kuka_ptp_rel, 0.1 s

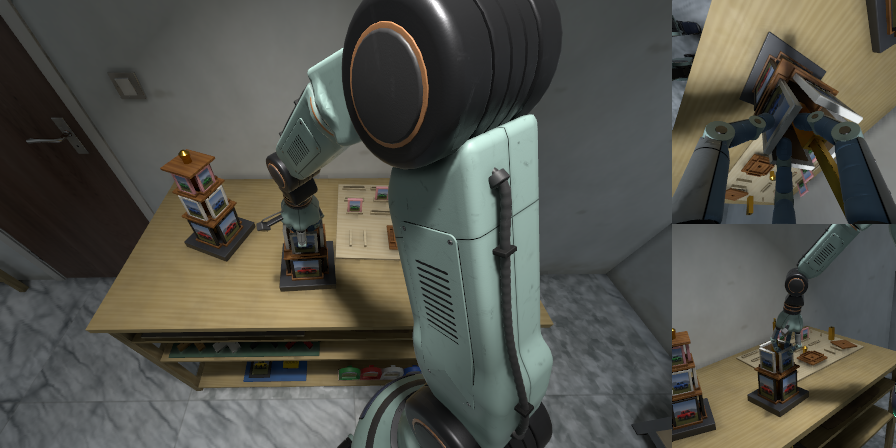R joints 1 16 116 -10 31 38, 472 -28 222, 20 -10 -98, 85 -49 22, 26, tips 0 -21 147, 18 10 146, -18 10 146. Torso joints 312. Base. Head -34 47. Camera 35 166 764, 56 -38 -74, -56 -83 0

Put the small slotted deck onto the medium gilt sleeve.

PTP_REL {A1 -0.08, A2 -1.01, A3 -0.12, A4 0.25, A5 1.09, A6 -0.24}
GRIP(25.5)
